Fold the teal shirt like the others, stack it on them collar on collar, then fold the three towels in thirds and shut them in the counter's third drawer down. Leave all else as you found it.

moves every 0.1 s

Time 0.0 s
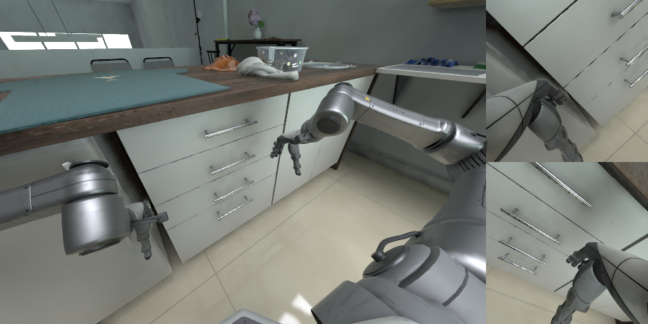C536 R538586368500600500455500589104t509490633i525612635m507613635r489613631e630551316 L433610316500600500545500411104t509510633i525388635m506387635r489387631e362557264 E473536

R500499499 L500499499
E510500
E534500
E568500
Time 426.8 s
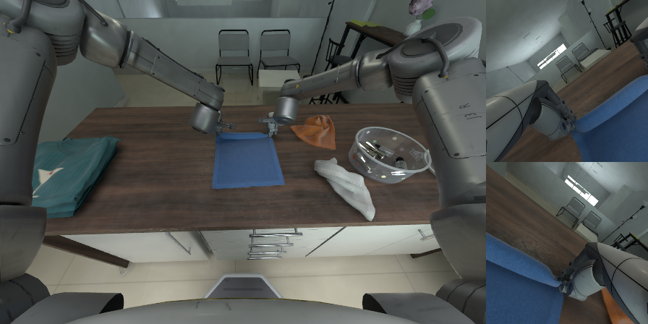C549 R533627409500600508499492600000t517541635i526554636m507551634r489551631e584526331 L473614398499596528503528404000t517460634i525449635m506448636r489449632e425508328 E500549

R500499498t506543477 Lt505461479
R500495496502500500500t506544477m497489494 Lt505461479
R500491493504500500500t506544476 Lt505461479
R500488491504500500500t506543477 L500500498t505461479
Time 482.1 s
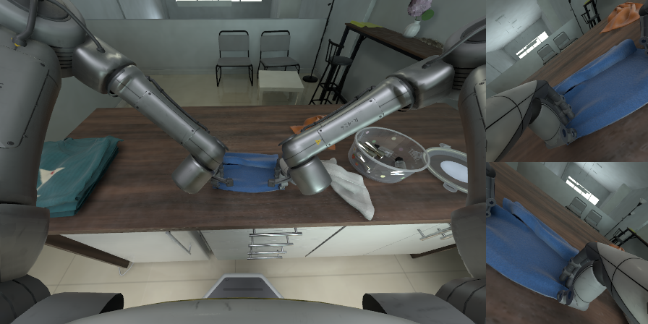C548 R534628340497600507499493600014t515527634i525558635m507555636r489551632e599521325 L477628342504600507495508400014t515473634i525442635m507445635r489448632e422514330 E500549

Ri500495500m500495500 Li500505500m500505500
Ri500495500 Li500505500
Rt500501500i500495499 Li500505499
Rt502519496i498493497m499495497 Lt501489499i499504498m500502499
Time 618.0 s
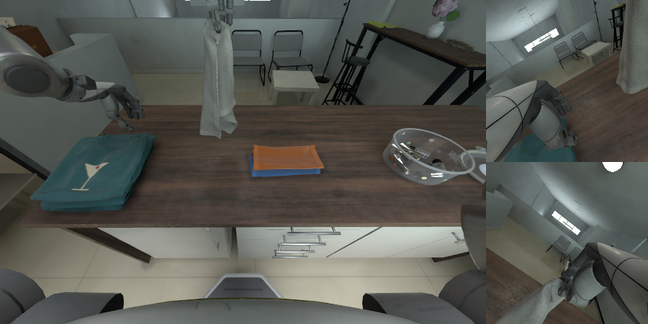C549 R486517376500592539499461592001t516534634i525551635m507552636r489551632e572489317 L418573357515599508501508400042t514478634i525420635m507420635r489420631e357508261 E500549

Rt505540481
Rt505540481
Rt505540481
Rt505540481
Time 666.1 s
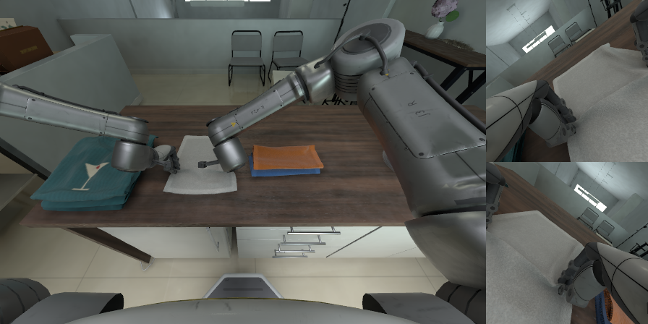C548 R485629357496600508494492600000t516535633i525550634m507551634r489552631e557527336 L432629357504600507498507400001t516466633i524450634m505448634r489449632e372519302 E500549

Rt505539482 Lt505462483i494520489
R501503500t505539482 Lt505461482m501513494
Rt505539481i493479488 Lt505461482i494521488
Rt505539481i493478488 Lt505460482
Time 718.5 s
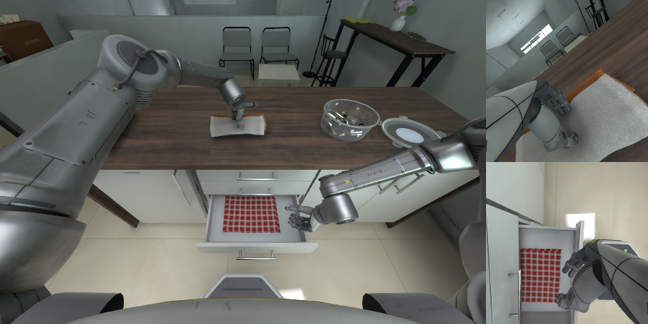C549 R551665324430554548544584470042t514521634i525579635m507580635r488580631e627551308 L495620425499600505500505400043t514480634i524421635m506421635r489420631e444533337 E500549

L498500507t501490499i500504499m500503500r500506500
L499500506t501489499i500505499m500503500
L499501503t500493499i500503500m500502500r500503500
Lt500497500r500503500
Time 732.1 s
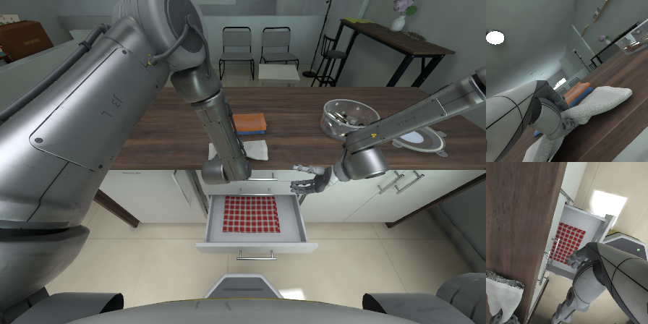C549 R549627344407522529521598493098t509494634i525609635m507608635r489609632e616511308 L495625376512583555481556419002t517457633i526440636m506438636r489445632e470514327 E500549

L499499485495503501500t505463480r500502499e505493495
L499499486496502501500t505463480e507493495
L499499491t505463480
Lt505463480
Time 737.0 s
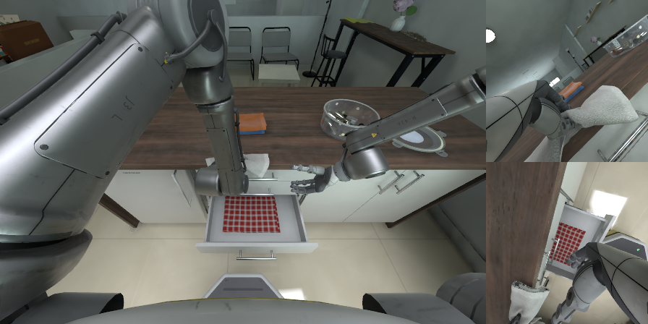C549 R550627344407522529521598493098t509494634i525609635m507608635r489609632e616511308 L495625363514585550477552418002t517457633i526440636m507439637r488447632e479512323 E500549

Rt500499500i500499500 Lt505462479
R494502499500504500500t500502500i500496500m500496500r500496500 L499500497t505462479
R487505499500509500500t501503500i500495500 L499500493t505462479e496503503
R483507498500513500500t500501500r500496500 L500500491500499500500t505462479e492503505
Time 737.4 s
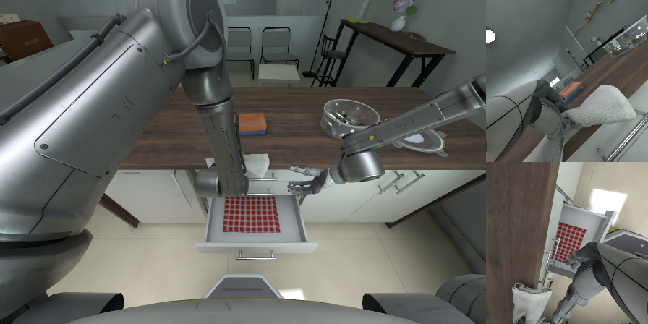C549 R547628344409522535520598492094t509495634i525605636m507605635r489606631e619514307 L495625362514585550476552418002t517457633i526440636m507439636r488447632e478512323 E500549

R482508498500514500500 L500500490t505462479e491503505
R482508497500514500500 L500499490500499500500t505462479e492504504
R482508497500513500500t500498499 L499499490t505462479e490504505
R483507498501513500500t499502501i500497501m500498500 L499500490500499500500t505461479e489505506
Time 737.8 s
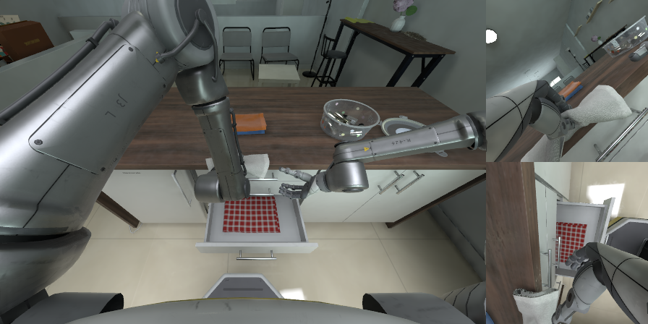C549 R539632345419522554518597487093t509494634i525603636m507604635r489605631e631534302 L495625358513585551478552418002t517457633i526440636m507439636r488447632e474513325 E500549

R482507499501514500500t500498500i500501500m499500500 L498500491500499499500t505461479e489505506
R480504502500511500500t500502500i500501500 L499499494t505461479e492504504
R478501506500507500500t500503500 Lt505461479i494527487e498502501
R476500508501504500500t500503500 Lt505461479
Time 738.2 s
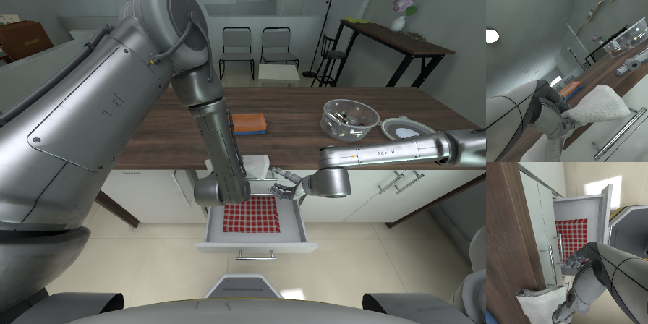C549 R532634347427522564517597485090t510497634i525604636m506604635r489605631e632550303 L495625356513585551479552418002t517457634i526440636m507439637r488447632e472514327 E500549

R476500509501503500500 L499500499t505461479
R477499509500503500500t500508501i500494501m500496500 Lt505461479
R477499509500503500500t500499500i500500499m501500500 Lt505461479
R476499508500503500500t499500500i499500500m501499500e480510518 Lt505461479
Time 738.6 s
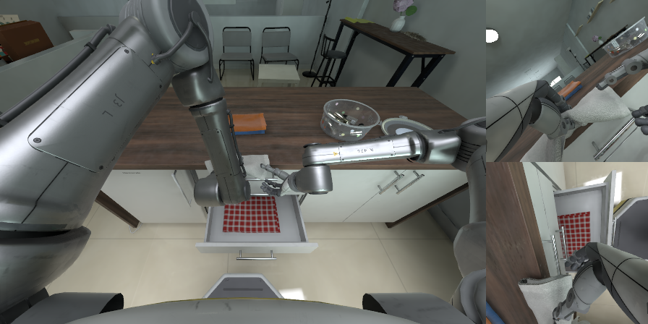C549 R522634351429522567516598485086t510500635i525601636m506602635r489605631e625556309 L495626356513585551479552418002t517457634i526440637m507439637r488447632e472514327 E500549

R476499508500503500500t500508500i500497500m500498500e480508518 Lt505461479
R476498509500503500500t500498499i500501500m500501500e479508517 Lt505461479
R477499509500503500500t499497499i500501500m500501500e481509515 Lt505461479
R484499505t499495499i500504500m500502500e485507510 Lt505461479
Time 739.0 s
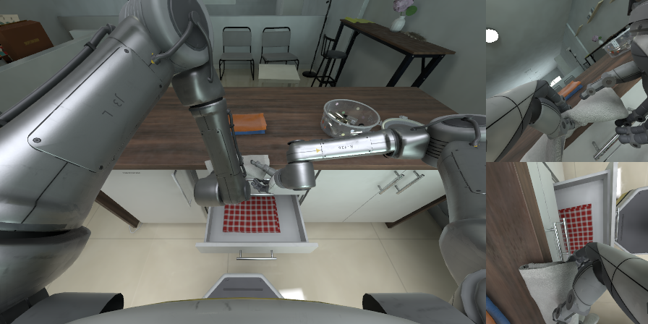C549 R513634355432522570515597484088t510499634i525602636m507603635r489605631e616559316 L495626356513585551479552417002t517457634i526440637m507438637r488447632e472514327 E500549

R492499501i500502500e493502505 Lt505461479
Lt505461479
Lt505461479
Ri500501500 Lt505461479
Rt500503500i500497500m500496500r500496500 Lt505461479
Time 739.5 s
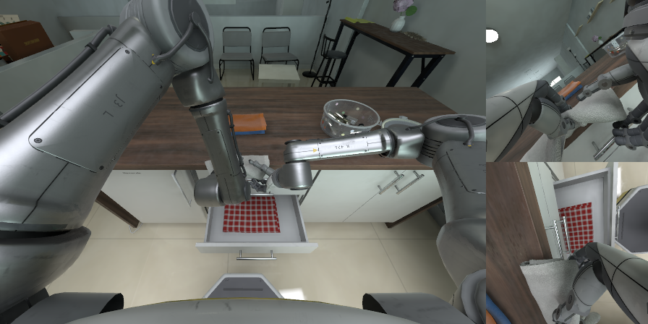C549 R512634355432522570515597484089t510499634i525604636m507603635r489604631e615560317 L495626356513585551479552418002t517457634i526440637m507438637r488447632e472514327 E500549

R499498500t501504500m500495500 Lt505461479
R498497500r500495500 Lt505461479
Rt501503500i500497500m500495500r500495500 Lt505461479
R498497499t501504500i500497500m500495500r500495500 Lt505461479
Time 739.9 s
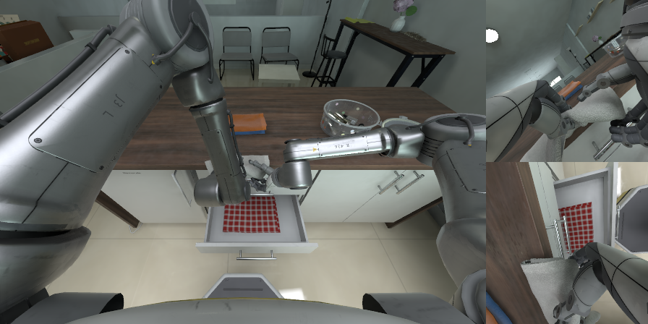C549 R512633356432522570515597484078t511504634i525600636m506597635r489598631e615560318 L495626356513585551479552417002t517457634i526440637m507438637r488447632e472514327 E500549

R498497499i500497500m500495500r500495500 Lt505461479
R498497499t501504500i500497500m500495500r500495500 Lt505461479
R498497499t501504500i500497500m500495500r500495500 Lt505461479
Rt501504500i500497500m500495500r500495500 Lt505461479
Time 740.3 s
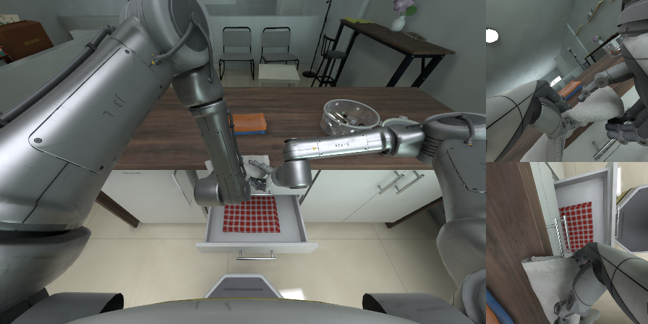C549 R511632356432522570515597484068t512509634i525596636m506590636r489592631e614559318 L495626356513585551479552417002t517457634i526440637m507438637r488447632e472514327 E500549

R498497500t501504500i500497500m500495500r500495500 Lt505461479
R498497500t501504500i500497500m500495500r500495500 Lt505461479
R498497499t501504500i500496500m500495500r500495500 Lt505461479
R498498499t501504500m500495500r500495500 Lt505461479
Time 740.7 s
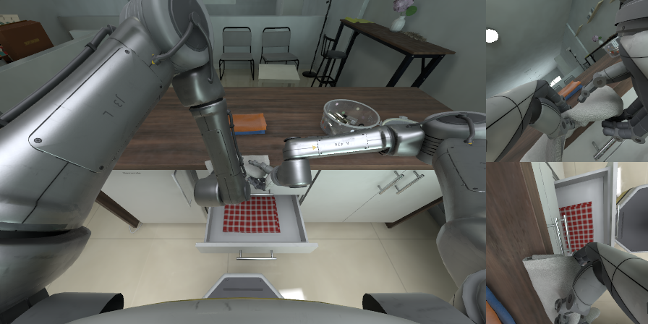C549 R511632356432522570515597484058t512513634i525592636m506584636r489585631e614559318 L495626356513585551479552417002t517457634i526440637m507438637r488447632e472514327 E500549

R498498500t501504500i500496500m500495500r500495500 Lt505461479
R498498500t501504500i500496500m500495500r500495500 Lt505461479
R497498500t501504500i500496500m500495500r500495500 Lt505461479
R497498500t501504500i500496500m500495500r500495500 Lt505461479
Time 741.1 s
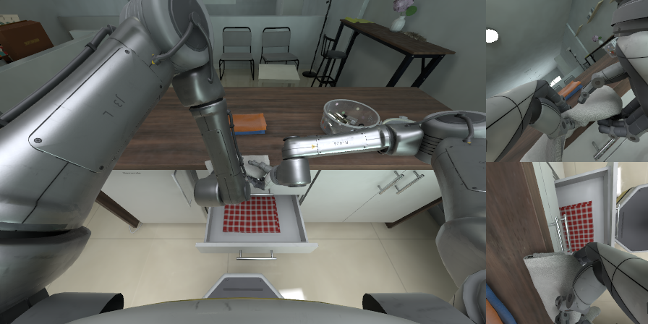C549 R510631356432522570515598484048t513518634i525587636m506578636r489579631e614559319 L495626356513585551479552417002t517457634i526440637m507438637r488447632e472514327 E500549

R498498500t501504500i500495500m500495500r500495500 Lt505461479
R498498500t501504500i500495500m500495500r500495500 Lt505461479
R498498500t501504500i500495500m500495500r500495500 Lt505461479
R497498500t501504501i500494500m500495500r500495500 Lt505461479
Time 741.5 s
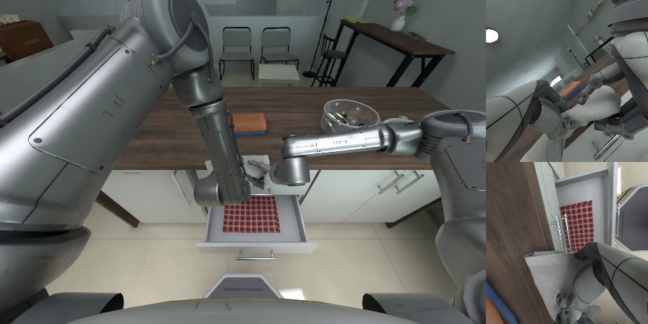C549 R510631357432522570515597484038t514522634i525582636m506572636r489573631e613559319 L495626356513585551479552417002t517457634i526440637m507438637r488447632e472514327 E500549

R497498500i500494500m500494500r500495500 Lt505461479
R498498500t501504500i500494500m500494500r500495500 Lt505461479
R498498500t501506500i500494500m500494500r500495500 Lt505461479
R498498500t501507500i500494500m500494500r500495500 Lt505461479
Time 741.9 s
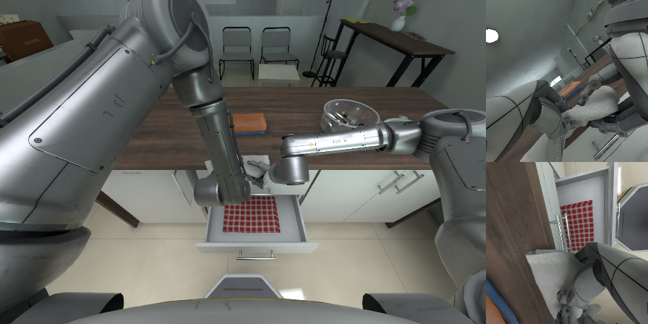C549 R509630357432522570515598484024t515528634i525573636m506564636r489566632e613558319 L495626356513585551479552417002t517457634i526440637m507438637r488447632e472514327 E500549

R497498500i500494500m500494500r500495500 Lt505461479i494528487
R497498500t501506500i500494500m500494500r500494500 Lt505461479
R497498500t501506500i500494500m500494500r500494500 Lt505461479
R498498499t501507500i500493500m500493499r500494500 Lt505460478m498517492
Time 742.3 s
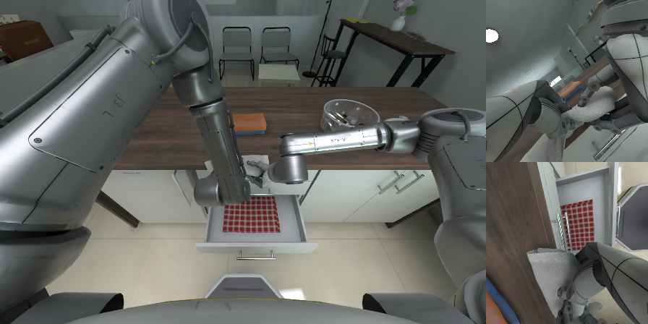C549 R508630358432522570515597484013t516533635i525566636m506559637r489559632e612558320 L495626356513585551479552417002t517458634i526441637m507439637r488447632e472514327 E500549

Rt501507499i500493499m500492498r500494500 Lt505460478
Rt502509499i500493499m500492498r500494500 Lt505460478
Rt501505499i500493500m500496498r500494499 Lt505460478
Ri500494500 Lt505460478r500502500
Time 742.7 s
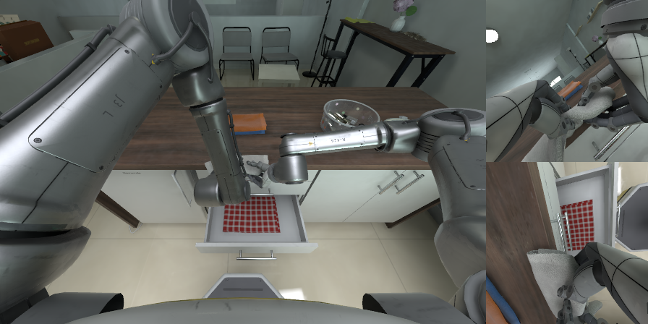C549 R508630358432522570515597484010t515533636i525560637m507558638r489554632e612558320 L495626356513585551479552418002t517458634i525441637m504440637r488447632e472514327 E500549

Ri500492499 Lt505460478
Rt501509498m499495498 Lt505460478
Rt503526492i497488495m499491496 Lt505460478
Rt505541483i495480490m499486493 Lt505460478
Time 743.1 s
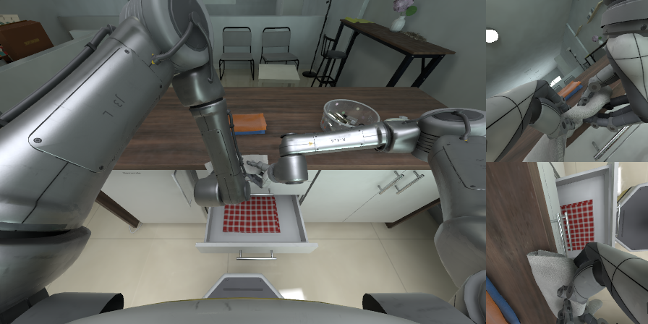C549 R508630358432522570515597484006t516534636i525556636m507557637r489553632e612558320 L495626356513585551479552418002t517458634i525441637m504440637r488448632e472514327 E500549

Rt507549476i494476487m499483491 Lt505460478
Rt507547476 Lt505460478
Rt506546476 Lt505460478
Rt506545476 Lt505460478
R499498500t506545476 Lt505460478
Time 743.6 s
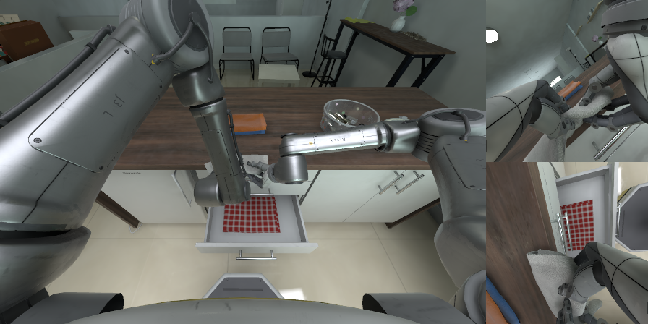C549 R508630358432522570516597484004t516536635i524557636m503556637r489553632e612558320 L495626356513585551479552418002t517458634i525441637m504440637r488448632e472514327 E500549

Rt506545477 Lt505460478
Rt506545477 Lt505460478
Rt506545477 Lt505460478
Rt506545477 Lt505460478
Rt506545477 L499499499501499500500t505462479i494526487m502514492r500500499
Rt506545477 L499499499502498500500t501480491i498511495m502502497r500491501e496506503
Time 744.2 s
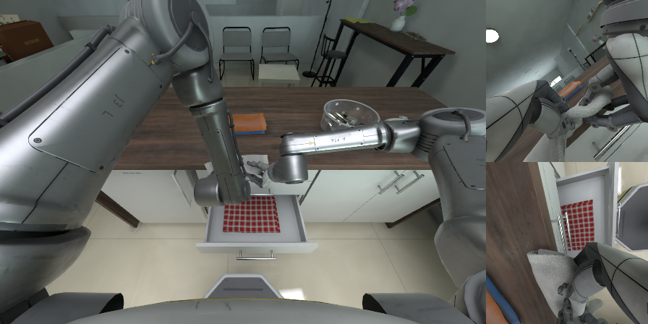C549 R508629358432522570516597484004t516537635i525557636m503556637r489553632e612558320 L495626356513585551479553418002t517458634i526441637m505440637r488448632e472514327 E500549

Rt506545477 L499499499503496500500t497511500i499486500m502483499r500473501e493509505
R498499499t506545477 L499499500503495499500t495529501i499471500m500478500r500470500
Rt506545477 L499499500504496499500t495531500i499474498m500481498
Rt506545477 L499499500504496499500i499483498m500486499r500490498
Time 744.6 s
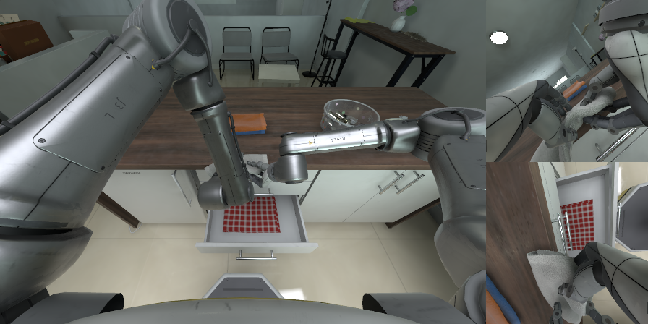C549 R508629358432522570516597484004t516537635i525557636m503556637r489553632e612558320 L495625356510582556485557419047t513481635i525416637m506419636r488418632e471518328 E500549

Rt506545477 L499499500504495499500t499506499i500496498m500493499r500494499
Rt506545477 L498501500505495499500i499500500
Rt506545477 L497503500506495500500t500498500i500501500
Rt506545477 L497504500506494500500
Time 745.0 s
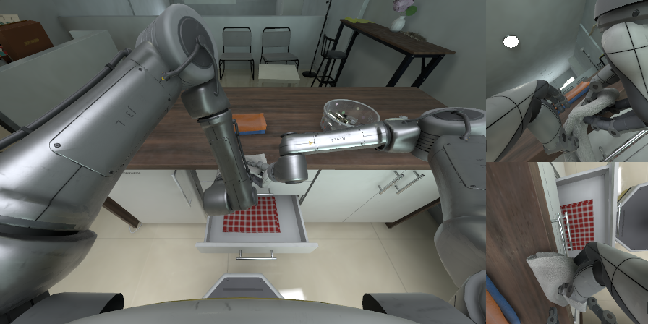C549 R508629358432522570515597484004t516537635i525557636m503556637r489553632e612558320 L494626357507578562491562422059t512487634i524412635m506412635r488412631e473523329 E500549

Rt506545477 L497503500506494500500
Rt506545477 L497503499506495500500
Rt506545477 L497503499507495500500
Rt506545477 L497504500507494500500
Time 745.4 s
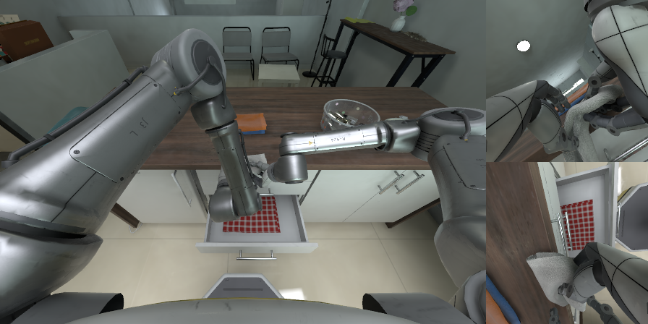C549 R508629358432522570516597484004t516537635i525557636m503556637r489553632e612558320 L493627357502573569497569428058t513486634i525412635m506412635r488412631e476530329 E500549

Rt506545477 L497504500506494500500
Rt506545477 L497504499506494500500
Rt506545477 L497503499507494500500
Rt506545477 L497503500507494500500
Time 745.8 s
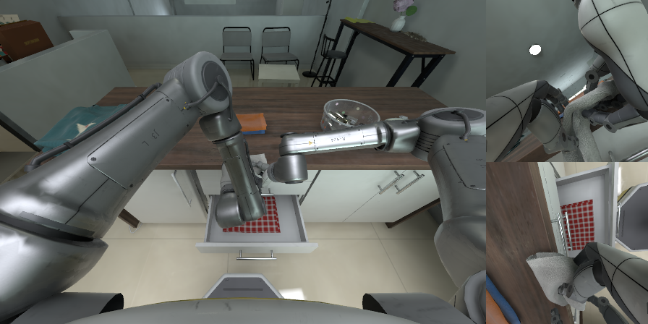C549 R508629358432522570516597484004t516537635i525557636m503556637r489553632e612558320 L492628358496567574502574433058t513486634i525412635m506412635r488412631e479537329 E500549

Rt506545477 L497503500505495499500
Rt506545477 L498502499503498499500
Rt506545477
Rt506545477
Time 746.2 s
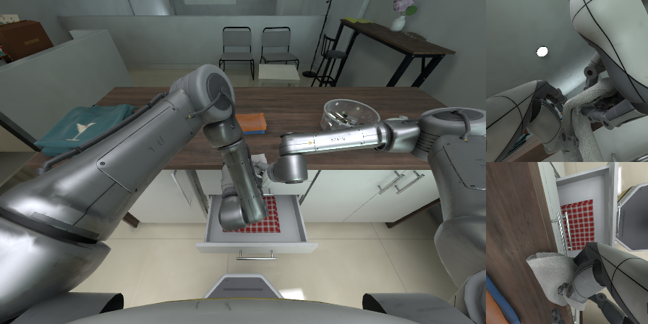C549 R508629358432522570516598484004t516537635i525557636m503556637r489553632e612558320 L491629358493562578506578438058t513486634i525412635m506412635r488412631e479541330 E500549

Rt506545477
Rt506545477
Rt506545477
Rt506545477
Rt506545477
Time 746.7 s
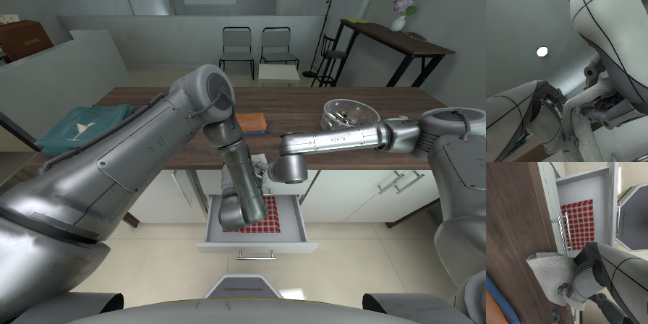C549 R508629358432522570516598484004t516537635i525557636m503556637r489553632e612558320 L491629358493562578506578438058t513486634i525412635m506412635r488412631e479541329 E500549

Rt506545477
Rt506545477
Rt506545477
Rt506545477
Rt506545477
Rt506545477
Rt506545477 L499498498499499500500t500502500i500498500m500498500r500498500
Rt506545477 L496496490494499500500t499505500i500495500m500495500r500494500
Rt506545477 L494493481488498499500t499508500i500492500m500492500r500491500
Rt506545477 L493491477485498498500t498510500i500490500m500490500r500490500
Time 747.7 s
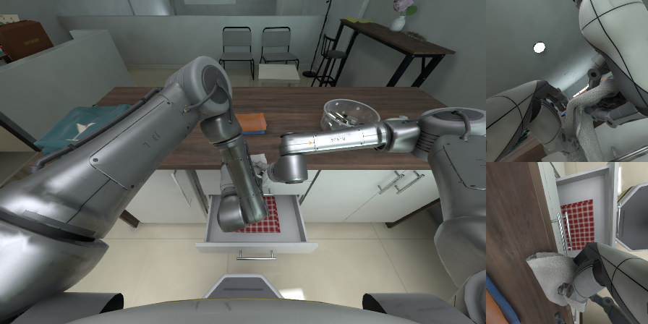C549 R508629358432522570515598484004t516537635i525557636m503556637r489553632e612558320 L490628354492569572508573432067t512491634i525407635m506407635r488406631e477537330 E500549

Rt506545477 L492491476484498497500t499508500i500492500m500492500r500492500
Rt506545477 L492491477484498498500t499505500i500495500
Rt506545477 L491492478484496498500
Rt506545477 L488494483487492496500
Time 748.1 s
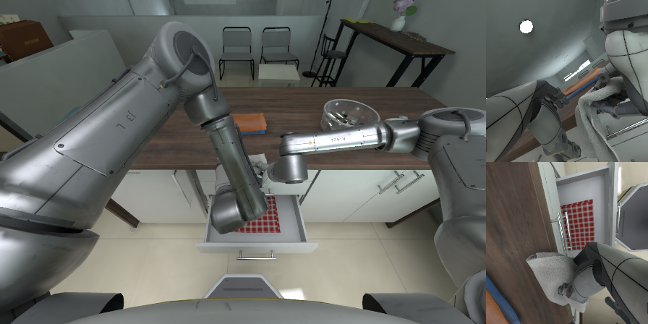C549 R508629358432522570515598484004t516537635i525557636m503556637r489553632e612558320 L487626344492584554513555417083t511499634i525399635m507399635r488399631e470526331 E500549

Rt506545477 L485496488489487495500
Rt506545477 L482497491490485495500
Rt506545477 L482497492491485495500
Rt506545477 L482498492491485495500
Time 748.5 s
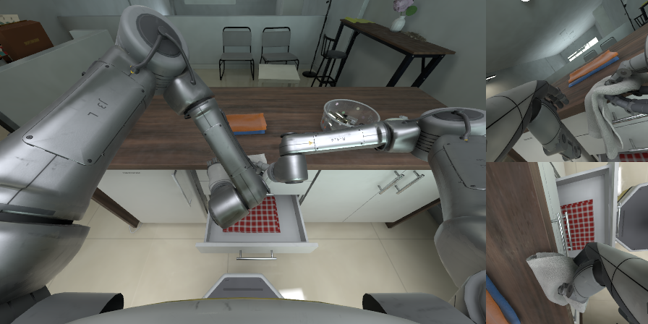C549 R508629358432522570515598484004t516537635i525557636m503556637r489553632e612558320 L480625339489591539533541415084t510499634i525399635m507399635r488399631e458523333 E500549

Rt506545477 L482497493491484495500
Rt506545477 L481497493491484495500
Rt506545477 L481497492491485495500
Rt506545477 L481498492490485495500
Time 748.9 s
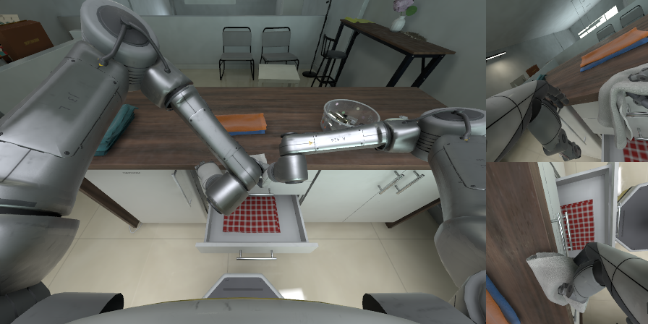C549 R508629358432522570515598484004t516537635i525557636m503556637r489553632e612558320 L473624336489596524555526421084t510499634i525399635m507399635r488399631e445521334 E500549

Rt506545477 L481498492490484495500
Rt506545477 L482498492491484495500
Rt506545477 L482498493492485495500
Rt506545477 L486500494494484494500
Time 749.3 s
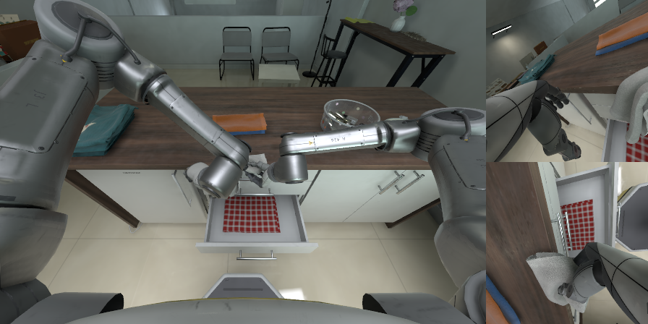C549 R508629358432522570516597484004t516537635i525557636m503556637r489553632e612558320 L466624332492599511571513431084t510499634i525399635m507399635r488399631e431520333 E500549

Rt506545477 L491502496497482493500
Rt506545477 L495503497498482492500
Rt506545477 L495503497498482492500
Rt506545477 L495503496499482492500
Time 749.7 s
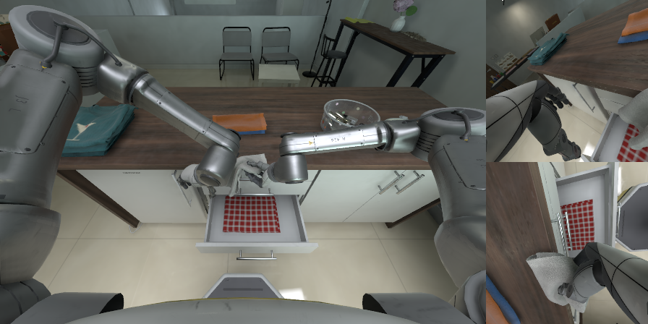C549 R508629358432522570516597484004t516537635i525557636m503556637r489553632e612558320 L463625331502600504589500454084t510499634i525399635m507399635r488399631e421523332 E500549

Rt506545477 L494503496499482492500
Rt506545477 L494503496499482492500
Rt506545477 L495503496499482492500
Rt506545477 L495503496498482492500
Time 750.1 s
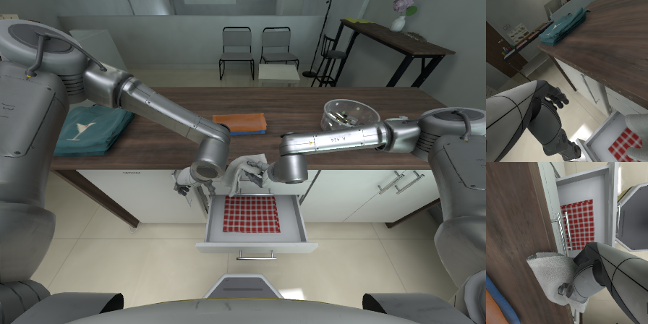C549 R508629358432522570516597484004t516537635i525557636m503556637r489553632e612558320 L461626329513599505597489480084t511499634i525399635m507399635r488399631e413527331 E500549

Rt506545477 L495504496498482492500
Rt506545477 L495504496499482492500
Rt506545477 L495503495499482492500
Rt506545477 L495503495499482492500
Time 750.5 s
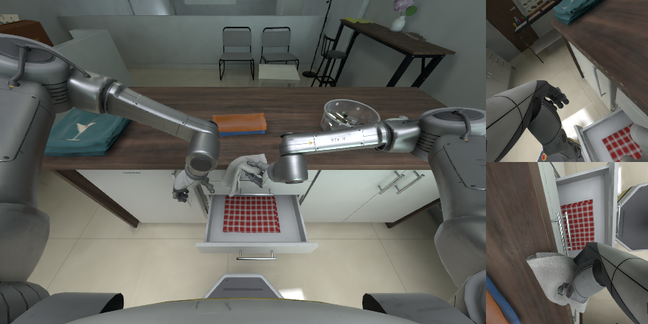C549 R508629358432522570516597484004t516537635i525557636m503556637r489553632e612558320 L460628328521598507598479503084t511499634i525399635m507399635r488399631e403531328 E500549

Rt506545477 L495503495498482492500
Rt506545477 L495503496498482492500
Rt506545477 L495504496499482493500
Rt506545477 L499505496501482494500
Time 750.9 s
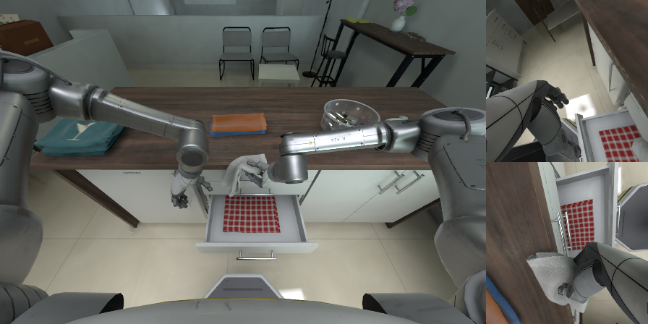C549 R508629358432522570516597484004t516537635i525557636m503556637r489553632e612558320 L458630327530594512589467532084t511499634i525399635m507399635r488399631e394534324 E500549

Rt506545477 L503506496503481496500
Rt506545477 L504507496504481497500e498507500
Rt506545477 L505507496504481497500e501507501
Rt506545477 L505507497503481497500
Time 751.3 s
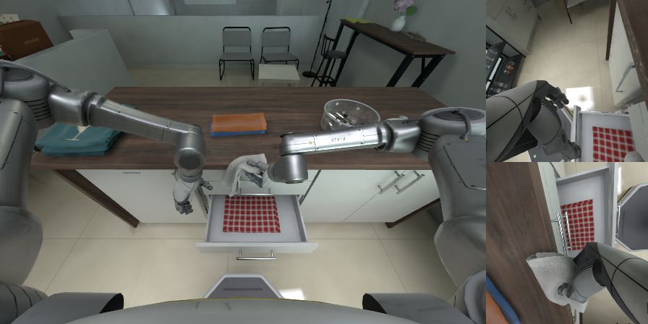C549 R508629358432522570516597484004t516537635i525557636m503556637r489553632e612558320 L460633326530592526574460554084t511499634i525399635m507399635r488399631e393537323 E500549

Rt506545477 L505506497503481497500
Rt506545477 L505507497504481497500
Rt506545477 L505507497504481498500
Rt506545477 L506507497504481498500
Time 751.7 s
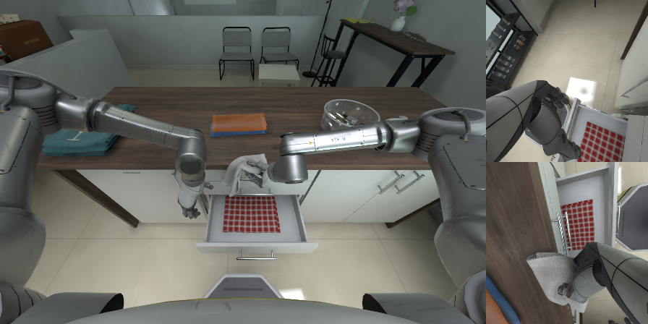C549 R508629358432522570516597484004t516537635i525557636m503556637r489553632e612558320 L462636326524589538555455570084t511499634i525399635m507399635r488399631e393541324 E500549

Rt506545477 L506507497504481497500
Rt506545477 L505507497503481497500
Rt506545477 L505507497503481497500
Rt506545477 L505507497504481497500e504507502
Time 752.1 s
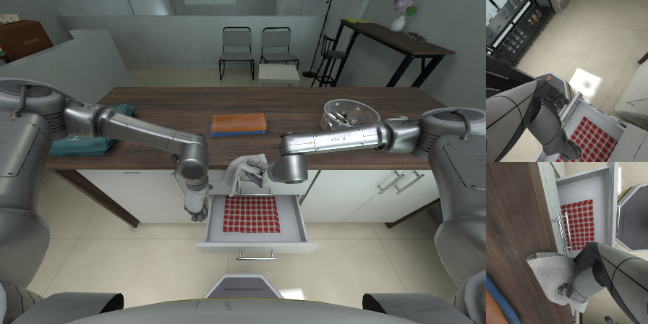C549 R508629358432522570516597484004t516537635i525557636m503556637r489553632e612558320 L464639326515586548531449580084t511499634i525399635m507399635r488399631e393546324 E500549

Rt506545477 L506506497504481497500
Rt506545477 L506506497504481497500
Rt506545477 L506507497504482497500
Rt506545477 L505506499504484493500
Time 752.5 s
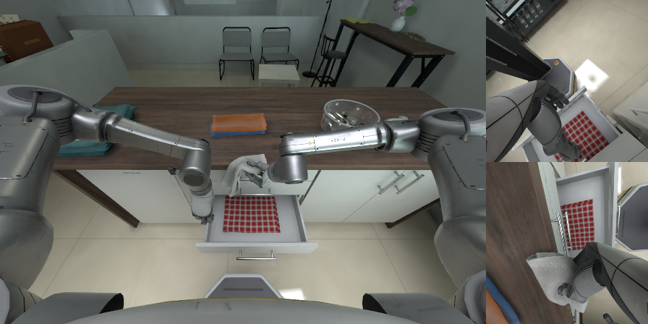C549 R508629358432522570516597484004t516537635i525557636m503556637r489553632e612558320 L466642325504583556506443582084t511499634i525399635m507399635r488399631e394549325 E500549

Rt506545477 L505505500505487489500
Rt506545477 L504505499506489487500
Rt506545477 L505505499506489487500
Rt506545477 L505505500506489487500
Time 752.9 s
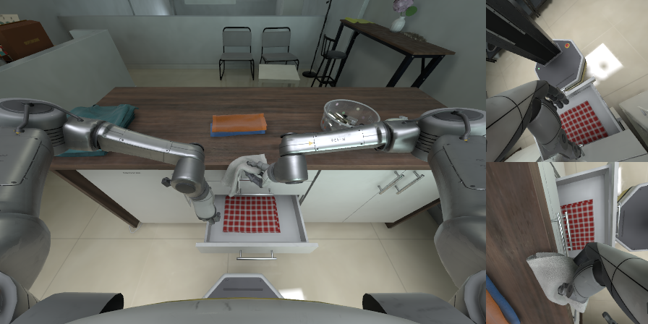C549 R508629358432522570516597484004t516537635i525557636m503556637r489553632e612558320 L468645326506577564481438576084t510499634i525399635m507399635r488399631e388554321 E500549

Rt506545477 L505505500506489487500
Rt506545477 L505506499506489487500e485515487
Rt506545477 L506506499506489487500e486517487
Rt506545477 L506505500506490487500e487518486
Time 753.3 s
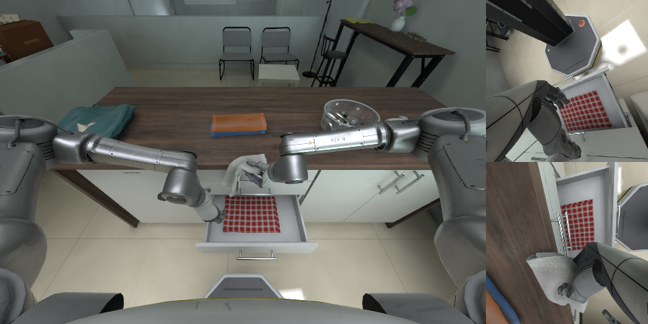C549 R508629358432522570516597484004t516537635i525557636m503556637r489553632e612558320 L470647326509570571457438566084t511499634i525399635m507399635r488399631e381561315 E500549

Rt506545477 L506505500507490487500
Rt506545477 L506506499507489487500
Rt506545477 L506506499506489487500
Rt506545477 L506506500506489487500
